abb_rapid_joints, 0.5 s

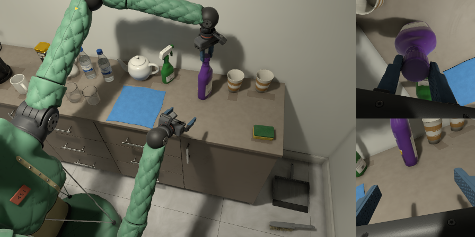R joints 49 -9 -60 101 -145 56 11, 616 485 162, 27 90 -34, 96 -29 0, 110. L joints -13 122 -1 87 122 -78 137, 668 770 271, 0 0 -100, -64 -77 0, 38. Torso joints 555. Camera 825 -211 1123, -19 56 -80, 97 25 -5
T_ROB_R: MoveAbsJ [49.4,-8.8,-60.3,100.7,-144.6,55.6,11.0], vmax, fine, tool0;
T_ROB_R: g_MoveTo 110.0;
T_ROB_L: MoveAbsJ [-12.8,121.7,-0.8,86.8,122.1,-78.0,136.7], vmax, fine, tool0;
T_ROB_L: g_MoveTo 38.1;
Set_torso [554.9];

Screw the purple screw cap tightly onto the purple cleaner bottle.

T_ROB_L: MoveAbsJ [-12.7,121.6,-1.0,86.8,122.1,-78.1,136.7], vmax, fine, tool0;
T_ROB_L: g_MoveTo 28.4;
